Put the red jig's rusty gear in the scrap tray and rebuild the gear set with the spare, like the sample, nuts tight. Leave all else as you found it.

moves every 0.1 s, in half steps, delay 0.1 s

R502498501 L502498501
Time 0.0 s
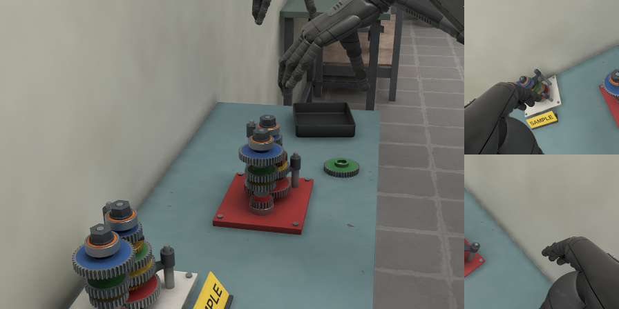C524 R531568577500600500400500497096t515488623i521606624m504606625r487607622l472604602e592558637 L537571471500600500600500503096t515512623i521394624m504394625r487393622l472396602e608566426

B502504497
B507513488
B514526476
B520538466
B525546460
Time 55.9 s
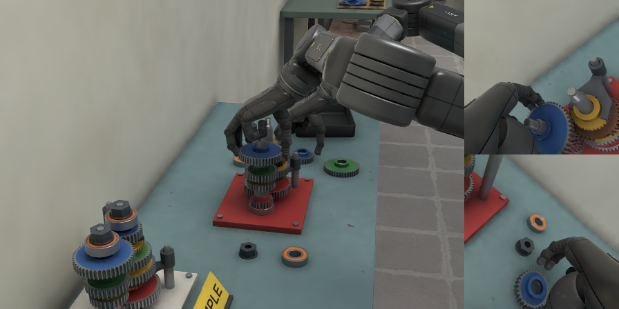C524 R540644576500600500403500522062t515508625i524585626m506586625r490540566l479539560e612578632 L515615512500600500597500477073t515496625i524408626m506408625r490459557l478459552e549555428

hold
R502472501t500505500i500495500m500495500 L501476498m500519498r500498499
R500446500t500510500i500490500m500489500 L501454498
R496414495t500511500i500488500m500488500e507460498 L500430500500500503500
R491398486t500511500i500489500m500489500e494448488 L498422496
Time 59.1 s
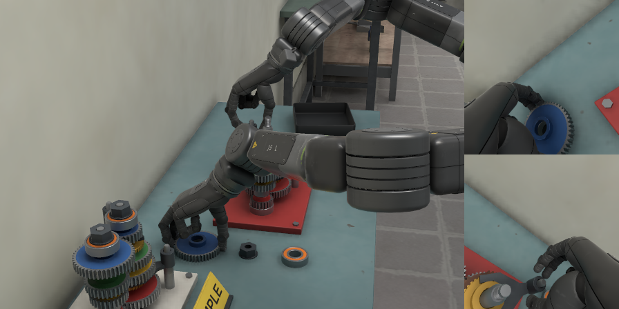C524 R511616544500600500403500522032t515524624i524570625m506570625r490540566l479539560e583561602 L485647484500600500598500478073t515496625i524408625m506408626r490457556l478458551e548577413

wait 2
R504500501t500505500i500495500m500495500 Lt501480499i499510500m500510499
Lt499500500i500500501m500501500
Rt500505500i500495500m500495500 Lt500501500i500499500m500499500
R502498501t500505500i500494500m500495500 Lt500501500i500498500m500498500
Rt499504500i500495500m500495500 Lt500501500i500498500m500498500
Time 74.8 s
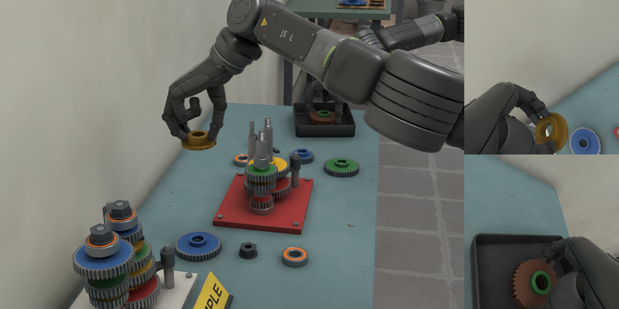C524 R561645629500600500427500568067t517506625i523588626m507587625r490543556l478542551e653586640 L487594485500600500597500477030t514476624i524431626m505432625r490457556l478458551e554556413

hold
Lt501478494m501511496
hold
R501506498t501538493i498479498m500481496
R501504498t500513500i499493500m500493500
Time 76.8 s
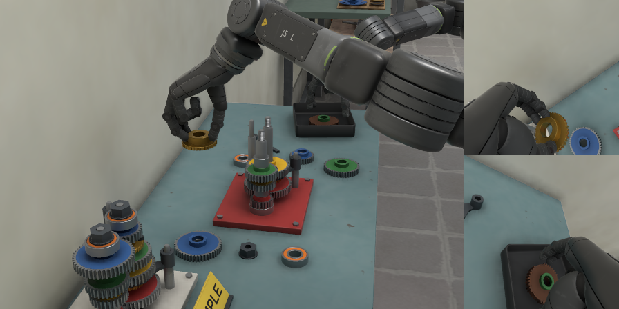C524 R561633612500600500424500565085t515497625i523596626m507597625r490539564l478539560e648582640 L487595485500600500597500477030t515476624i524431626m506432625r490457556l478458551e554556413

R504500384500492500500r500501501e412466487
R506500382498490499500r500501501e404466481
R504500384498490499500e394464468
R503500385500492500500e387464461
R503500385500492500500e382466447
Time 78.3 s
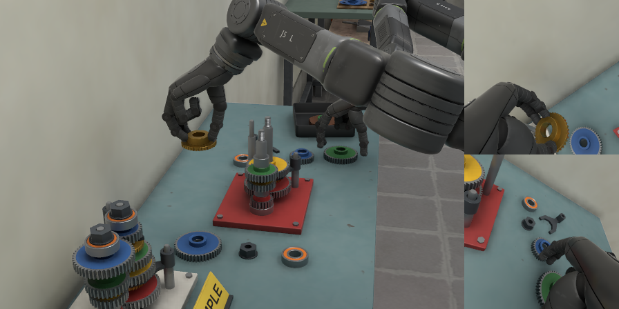C524 R561636562501600500416501555084t515497625i523596626m507597625r490540566l479539560e600569623 L487594485500600500597500477030t515476624i524431626m506432625r490457556l478458551e554557413

R509502564499510502500
R512508571500512503500
R511526556502510501500
R506546529e516524515
R501552508e495522504
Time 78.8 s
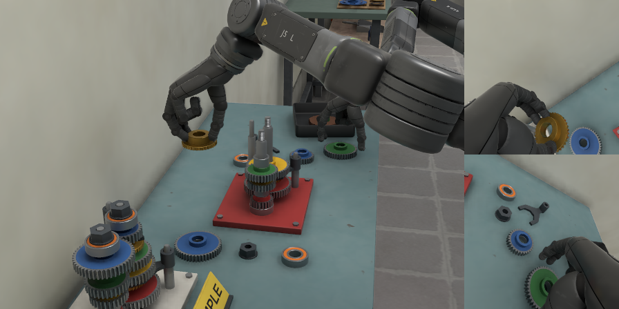C524 R563640576500600500421500561084t515497625i523596626m507597625r490540566l479539560e613573631 L487594485500600500597500477030t515476624i524431626m506432625r490457556l478458551e554557413

R502544501
R501524498
hold
R503500500m499498501
Rm499498501
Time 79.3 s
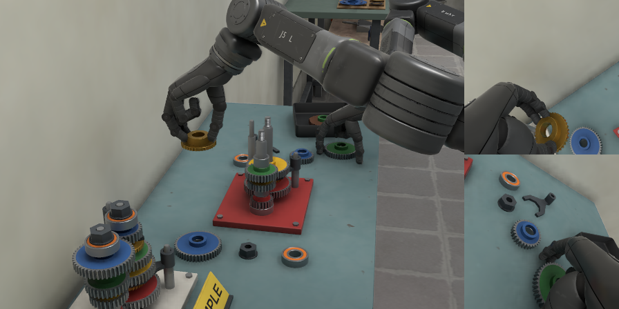C524 R563647576500600500421500561085t515497625i523596626m507598625r490540566l479539560e611577631 L487594485500600500597500477030t515476624i524431626m506432625r490457556l478458551e554557413

Rm499497500
R503498500
hold
R504498498
hold
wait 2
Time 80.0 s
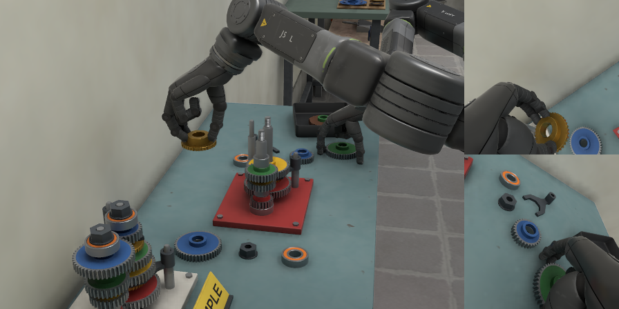C524 R563648576500600500421500561084t515497625i523596626m506596625r490540566l479539560e611577631 L487594485500600500597500477030t515476624i524431626m506432625r490457556l478458551e554557413

R498498509
R494498518
R498496529
R506496532m500501500
R516498532
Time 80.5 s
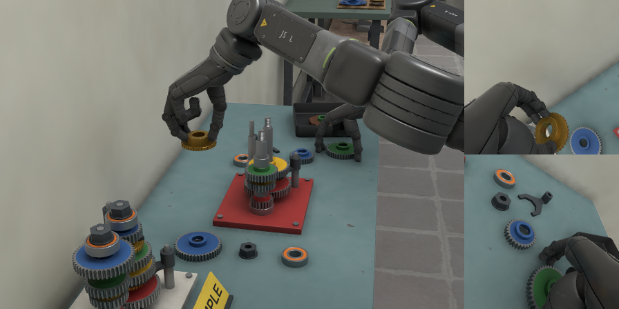C524 R563647580500600500421500561083t515497625i523596626m506595625r490540566l479539560e615577633 L487595485500600500597500477030t515476624i524431626m506432625r490457556l478458551e554557413

R520498527
R515498516
hold
hold
hold
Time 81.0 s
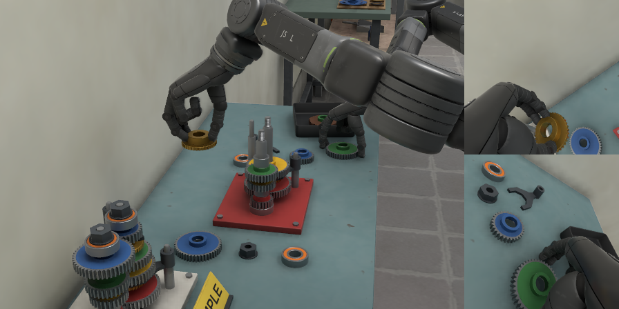C524 R566647585500600500421500561084t515497625i523596626m506596625r490540566l479539560e623579636 L487594485500600500597500477030t515476624i524431626m506432625r490457556l478458551e554557413

hold
R504498498t500501500i500498500m500497500
Rt500504500i500496500m500495500
hold
Ri500496500m500495500
Rt500503500i500496500m500495500
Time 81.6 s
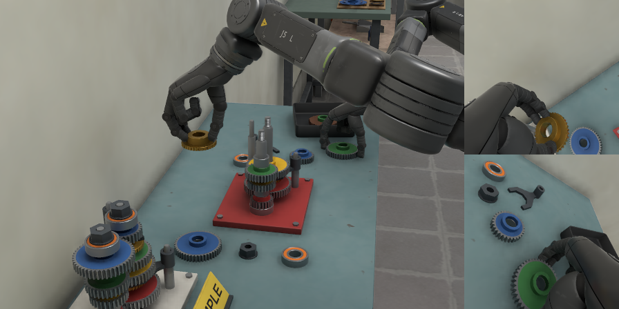C524 R566648585500600500421500561075t515501625i523592626m506591625r490540566l479539560e623579636 L487594485500600500597500477030t515476624i524431626m506432625r490457556l478458551e554557413

Rt500503500m500495500
R503498500t500503500i500496500m501500500
Rt500503500i500496500
Rt500499500i500501500m500499500 Lt503477494
Rt500513500i500494500m500491499r500500499l500500499
Rt501528498i499487500m499484498r500500497l500500497
R501494498t502538494i499481499m500480496l501500497
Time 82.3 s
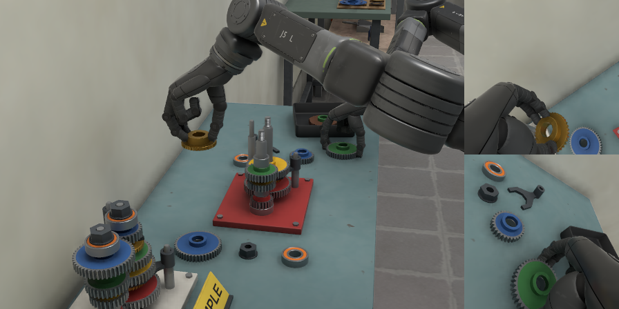C524 R566648585500600500421500561069t516505625i524589626m506589625r490540565l479539559e623579636 L487594485500600500597500477030t515477625i524431626m506432625r490457556l478458551e554557413

R501474498r500500497
R501448498t502538493i499480498m500479496r500500497l501501497
R500414497e518462499 Le498500503
R498390493r500500497e515450496
R488380483r500501497l500500498e497444488
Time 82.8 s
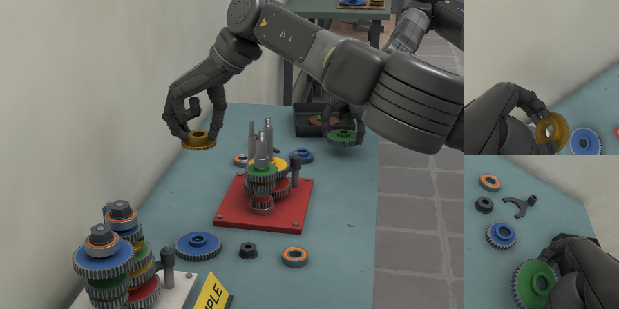C524 R566636585500600500421500561067t516506625i524587625m506588625r490540561l479540555e625575636 L487594485500600500597500477030t516477625i524431626m506432625r490457556l478458551e554557413

R480384473e482442484
R467394461498496499500r500501498l500500498e464438471
R458404449500492500500e453436463
R449418435500486500500r499501498l500501499
R442434424500480500500
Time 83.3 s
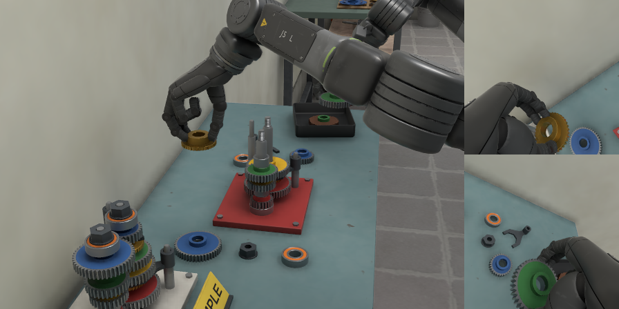C524 R558611576500600500419500558067t516506625i524587625m506587625r490541558l479540552e620561631 L487595485500600500597500477030t516477625i524431626m506432625r490457556l478458551e554557413

R435450417499476502500
R432466414499476502500r500502499l500501499
R430478413499478502500e428476436
R429484412499480502500e429482432
R429486412499480502500e434486431
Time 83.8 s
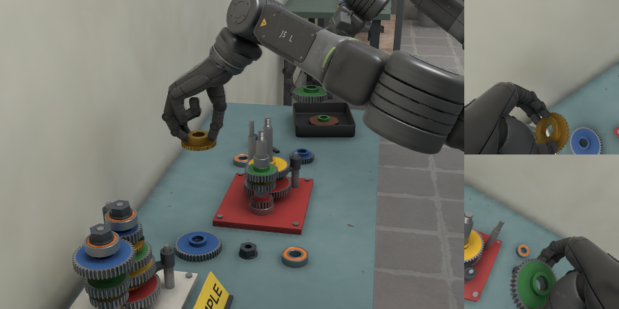C524 R541602555500600500409501542067t516506625i524587625m506587625r490543556l478542551e602552617 L487594485500600500597500477030t516477625i524431626m506432625r490457556l478458551e554557413

R429488412500480500500
R430486413500480503500
R432486417500482503500
R446488432499486502500
R460490453499490502500 Lt501477493
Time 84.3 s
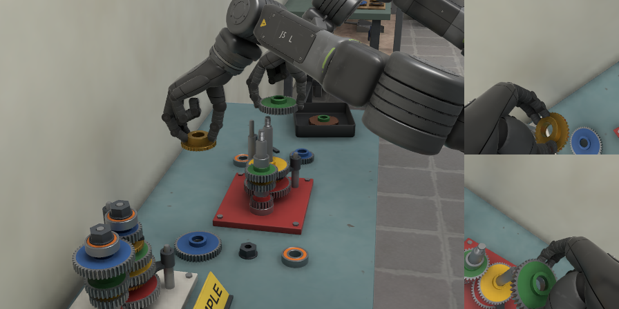C524 R522599534501600500403501526067t516506625i524587625m506587625r490543556l478542551e586550599 L487595485500600500597500477030t516477625i524431626m506432625r490457556l478458551e554557413

R481492478499494502500
hold
R503494502
hold
hold
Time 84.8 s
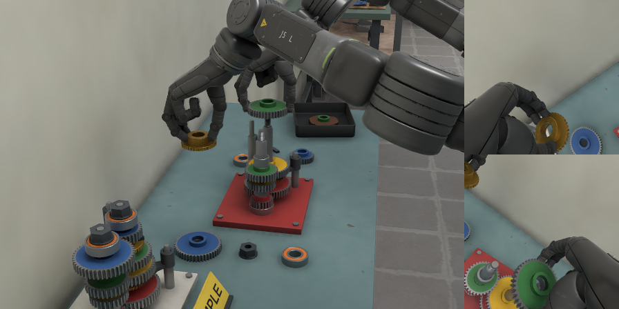C524 R518599529500600500403500523067t516506625i524587625m506587625r490543556l478542551e582551593 L487595485500600500597500477030t515476624i524431626m506432625r490457556l478458551e554557413

hold
hold
R502494504
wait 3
R503506502
R504518501
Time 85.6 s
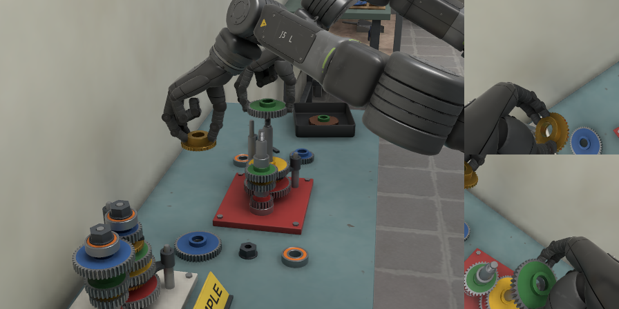C524 R518599529500600500403500523067t516506625i524587625m506587625r490543556l478542551e582551593 L487595485500600500597500477030t515476624i524431626m506432625r490457556l478458551e554557413

R504536501
R503548502
R503558502
R502558501
R503560502
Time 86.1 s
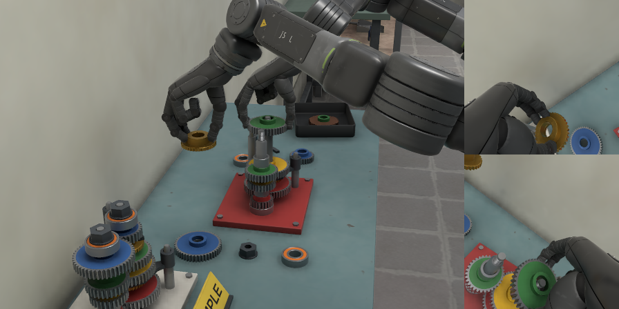C524 R518609529500600500403500523067t516506625i524587625m506587625r490543556l478542551e580555594 L487595485500600500597500477030t515476624i524431626m506432625r490457556l478458551e554557413

R502558501
R503554502
R504544501
R504522501
hold
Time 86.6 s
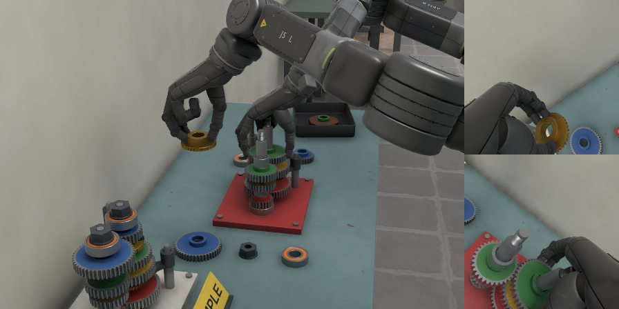C524 R518624529500600500403500523067t516505625i525587625m506587625r490543556l478542551e577562595 L487595485500600500597500477030t515476624i524431626m506432625r490457556l478458551e554557413

Rt502539493i497482498m500481496
R502500501
hold
R502502501t501520499i499491500m500490499
R503500502t500501500i501500500m500500501
Rt500499500i501501500m500501500
Rt500499500i500502500m500502500
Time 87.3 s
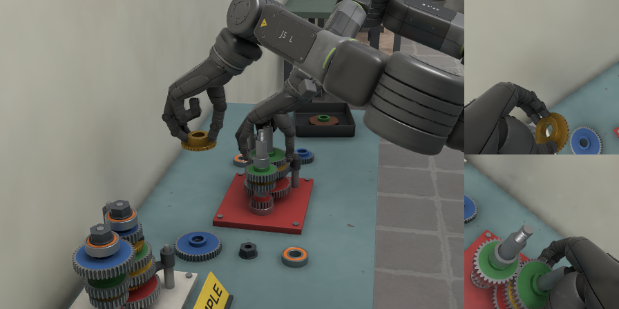C524 R518625529500600500403500522069t516504625i524588625m506588626r490543556l478542551e577563595 L487595485500600500597500477030t515476624i524431626m506432625r490457556l478458551e554557413

Rt500499500i500502500m500502500
Rt500498500i500503500m500503500
Rt500493500i500507500m500507500r500498504l500499503
R502496501t500494500r500499503
R502482501t499497500m500504500r500498507l501498506e503484500
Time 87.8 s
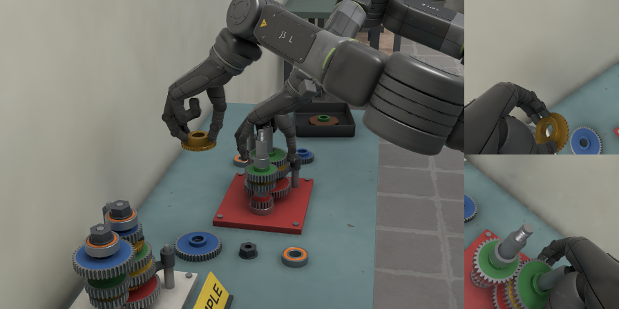C524 R518625529500600500403500523081t516498625i524594625m506594625r490542558l478541552e577563595 L487595485500600500597500477030t515476624i524431626m506432625r490457556l478458551e554557413

R502460501r500500504
R503432502r500500504l500500503
R503406502r500500502l500500502
R502390507r500500502l500500502
R501388516
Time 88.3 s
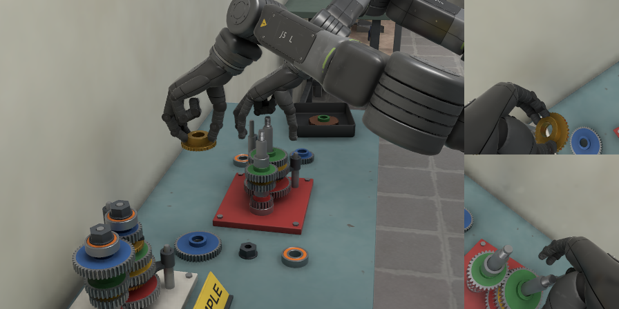C524 R518611529500600500403500523085t515497624i524596625m507596625r490541564l478540558e580556594 L487595485500600500597500477030t515476624i524431626m506432625r490457556l478458551e554557413

R501418543r500499501
R496468579r500499501
R494506608 L510496513
R493522617r500499501 L522498531
R494522615 L538496553e495480526
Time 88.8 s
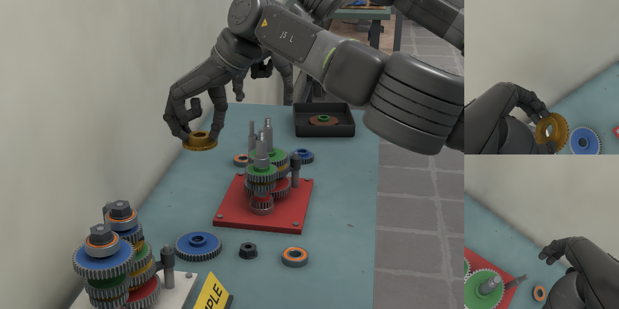C524 R517600549500600500403500523085t515497624i524596625m507596625r490540565l478539559e590555607 L489595487500600500597500477030t515476624i524431626m506432625r490457556l478458551e554556414

R494524612r500500501 L552496574
R494522612 L563496587
R492524614e548526553 L565500593
R492528614502500501500 L565500593
R493534610 L565500593e490474570
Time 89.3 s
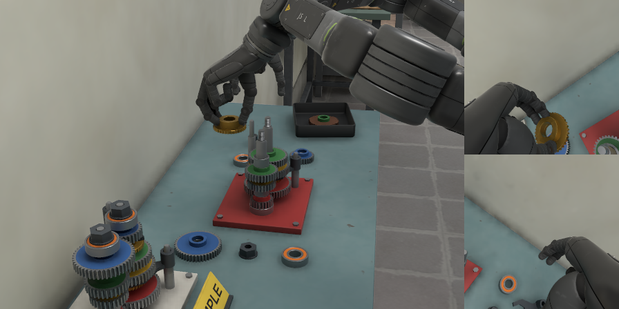C524 R515606575500600499403500522085t515497624i524596625m507596625r490540566l478539559e599561619 L501595505500600500597500477030t515476624i524431626m506432625r490457556l478458551e552552422

R493548600 L565498591e494472575
R493564590 L565498591
R496582572 L555504576
R497594550 L541510553
R498590529 L522510527
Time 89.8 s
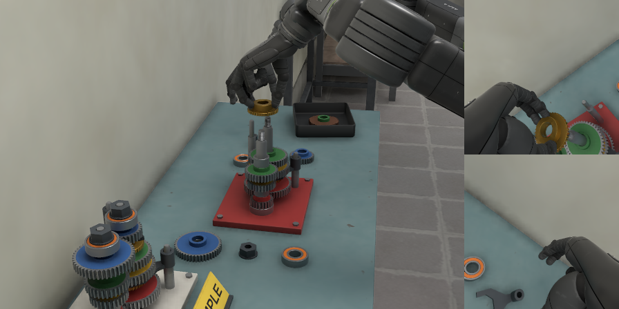C524 R514622598500600500403500522085t515497624i524596625m507596625r490540566l478539559e608570628 L517596527500600500597500477030t515476624i524431626m506432625r490457556l478458551e551546440

R500572510 L511504508
R502544501
L502496497
hold
hold
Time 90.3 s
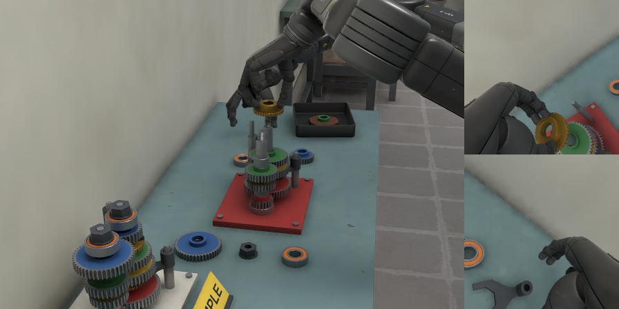C524 R513636600500600500403500522085t515497624i524596625m507596625r490540566l478539559e608577630 L518597529500600500597500477030t515476624i524431626m506432625r490457556l478458551e550546444

R501498498 L501498498
L501498498500498500500
Lt500477493i499512497
R501496496
hold
R499496494
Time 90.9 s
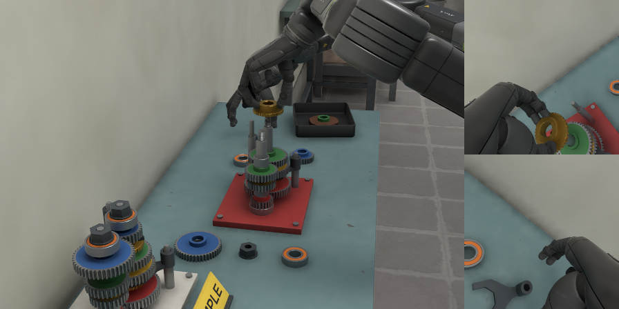C524 R513636600500600500403500522085t515497624i524596625m507596625r490540566l478539559e608577630 L518598530500600500598500478030t514476624i524431626m506432625r490457556l478458551e550546444

R501496496
hold
hold
R503516500500496500500t500505500i499494500m500495500 L502506494t503477494
R501536498500492500500t500511500i499488500m500489500 L500520493
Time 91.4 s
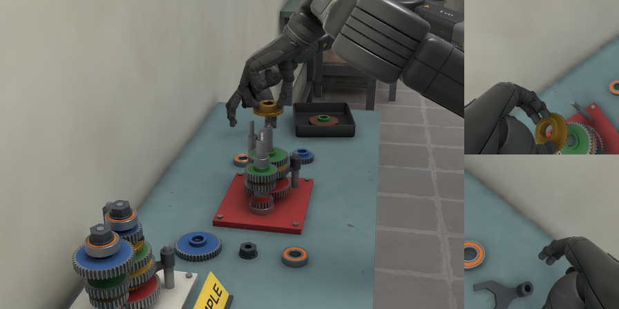C524 R513636600500600500403500522085t515497624i524596625m507596625r490540566l478539559e608577630 L518598530500600500598500478030t513476624i524431626m506432625r490457556l478458551e550546444

R501546498t500511500i500488500m500488500 L500538493
R501540498500496500500t500511500i500488500m500488500 L501550496e490518503
R501524498t500511500i500488500m500488500 L502558497e489520504
Rt500510500i500488500m500488500 L502560497e488522509
Rt500510500i500493500m500490500 L504554498
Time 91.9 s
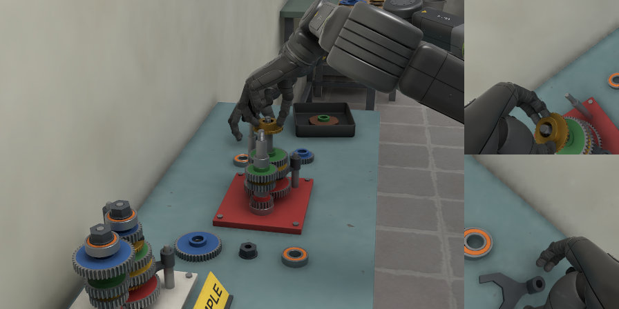C524 R513645600500600500402500518054t515511625i524579625m506580625r490540566l478539559e607581630 L518608529500600500598500478030t514476624i524431626m506432625r490457556l478458551e548550444

R502498497t500509500i500495500 L502548497
Rt500502499m500498499 L501526498
Rt501513497i499491498m500492497r500500498l501500499
Rt500502500i500499500m500499500r499500500l501500501 Lt504477493
Rt501510498i500496499m500496499r500500499l500500499
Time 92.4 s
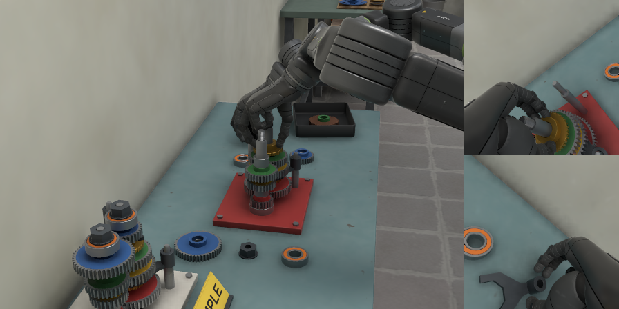C524 R513645600500600500402500518032t515523624i523569625m506569624r490540566l478539559e607581630 L518618529500600500598500478030t514476624i524431626m506432625r490457556l478458551e546554445

Rt499496501i501503501m500503501r500500501l500500501
Rm500502501
Ri500503501
Rt500498501 L504496495
L502496494
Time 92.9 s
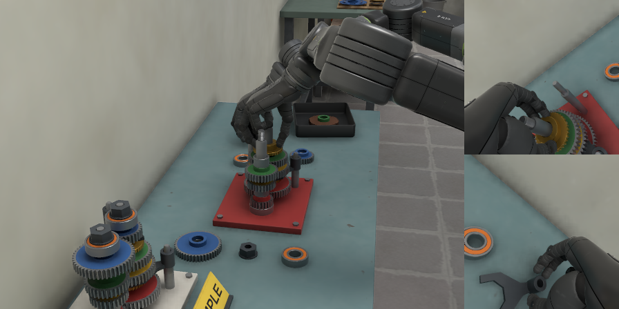C524 R513645600500600500402500518030t515524624i524569625m506569625r490540566l479539559e607581630 L518618529500600500598500478030t515476624i524431626m506432625r490457556l478458551e546554445

hold
hold
Rt500504500i500497500m500497500 Lt501483495i498510497m500508497
R502498497t500506500i500494500m500495500 Lt500494499i499503499m500503499
Rt500506500m500495500 Lt500501500i500499500m500499500
Rt500505500i500494500m500495500 Lt500501500m500499500
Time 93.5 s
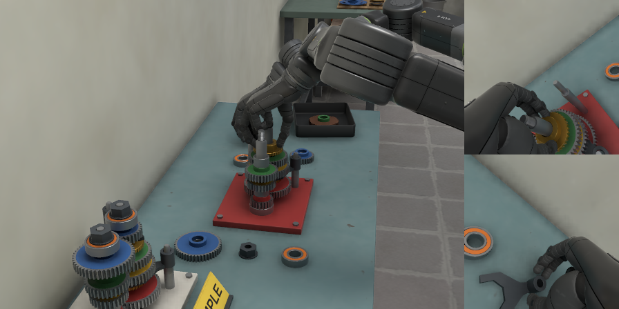C524 R513645600500600500402500518026t515527625i524567626m506567625r490540566l479539560e607581630 L518618528500600500598500478030t516477624i524431625m506432625r490457556l478458551e546554444

Rt500505500i500494500m500495500 Lt500501500i500498500m500498500
Rt500505500i500494500m500495500 Lt500502500i500498500m500498500
Rt500500499i500499500m500497500 L501496498t500505500i500494500m500494500r500501502l500501501
Rt501508497i499496498m500497498r500500499l500500499 L501492498t500510500i500490500m500489500r500503503l501503503
R501498498t501516495i499493497m499494497r500500497l500500497 L501472498t499514500i500486500m500485500r500502506l500501504
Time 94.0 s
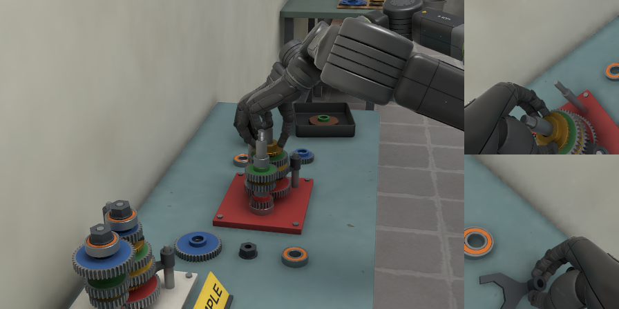C524 R513645600500600500402500518016t515530625i524561626m507562626r490540566l479539560e607581630 L518617528500600500598500478037t516480624i524427626m506428625r490458556l478459551e546554444

R501494498t502522492i498490496m499492495 L502448497t499517500i499484500m500483500r500501504l500501503
R501474498t502521493m499492496r500500497l501501497 L502416497t499518500i499483500m500483500r500500503l500500506
R501452498r500500497l501501498 L499402492t500513500i500487500m500487500r500500502l501501504e522460491
R501422496i499489497l501501498e504466498 L478422466r500500502l501500504e519472472
R503404490r500500497l500500498e499458494 L455462437r500500502
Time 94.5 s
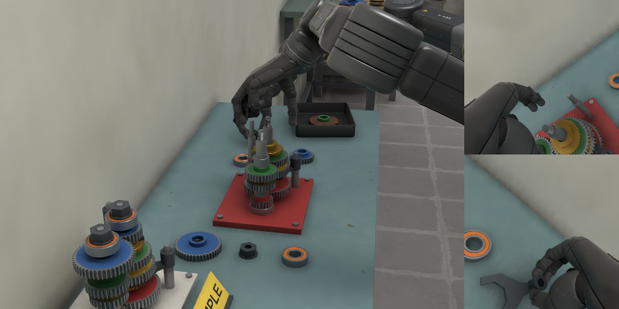C524 R513640600500600500402500518013t515533624i523561625m506561625r490540562l479540556e608578630 L518601528500600500598500478087t515504625i524402626m507403626r490460562l479461558e550547441

R500394477e497454490 L439500415r500500502
R499394467r500500497l500500498 L435522407r500500502l500500501
R499398454 L435528407r500500502
R500410440500502500500 L437534408
R499422424r500501498l500501498 L437538411
